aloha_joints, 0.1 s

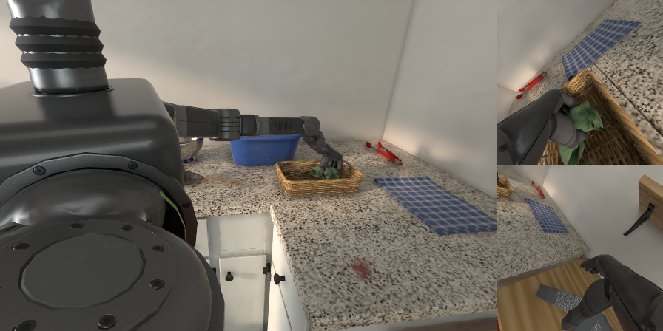R joints 75 67 -69 110 -115 56 -150, 518 -278 192, 17 5 -98, 94 28 17, 96, tips 15 -12 123, 21 106 124, 4 106 125, -13 107 122, -28 104 102. L joints 70 38 -67 42 83 -49 -19, 666 378 39, 0 0 -100, -96 27 0, 17, tips 15 -30 124, 21 -62 126, 4 -63 125, -12 -58 122, -28 -60 109. Torso joints 379. Base. Camera 51 -302 471, 35 84 -41, 92 -38 1
[1.221, 0.659, -1.174, 0.725, 1.450, -0.856, -0.325, 0.18, 0.015, -0.030, 0.124, 0.021, -0.062, 0.126, 0.004, -0.063, 0.125, -0.012, -0.058, 0.122, -0.028, -0.060, 0.109, 1.302, 1.166, -1.203, 1.922, -2.015, 0.982, -2.610, 1.00, 0.015, -0.012, 0.123, 0.021, 0.106, 0.124, 0.004, 0.106, 0.125, -0.013, 0.107, 0.122, -0.028, 0.104, 0.102, 0.379, 0.000, 0.000, 0.000]

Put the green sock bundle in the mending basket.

[1.197, 0.642, -1.164, 0.695, 1.456, -0.830, -0.352, 0.18, 0.015, -0.031, 0.124, 0.021, -0.062, 0.126, 0.004, -0.063, 0.125, -0.012, -0.057, 0.122, -0.028, -0.060, 0.109, 1.302, 1.166, -1.203, 1.922, -2.015, 0.982, -2.610, 1.00, 0.015, -0.012, 0.123, 0.021, 0.106, 0.124, 0.004, 0.106, 0.125, -0.013, 0.107, 0.122, -0.028, 0.104, 0.102, 0.379, 0.000, 0.000, 0.000]
